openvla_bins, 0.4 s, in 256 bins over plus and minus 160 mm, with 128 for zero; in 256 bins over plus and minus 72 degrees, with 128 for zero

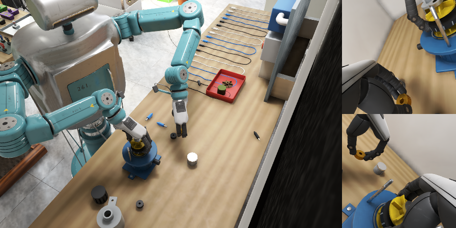R -117 112 997, 3 68 73, 87 34 -36, 50, tips 15 14 124, 21 78 125, 4 79 126. L 34 66 1074, 4 68 74, -19 -72 67, 19, tips 15 -29 124, 22 -63 125, 4 -64 125. Camera 920, -3 -68 -73

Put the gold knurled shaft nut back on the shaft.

128 129 129 128 128 128 94 128 128 128 128 128 128 128 128 128 107 121 113 128 143 144 11 128 130 129 128 127 129 128 128 127
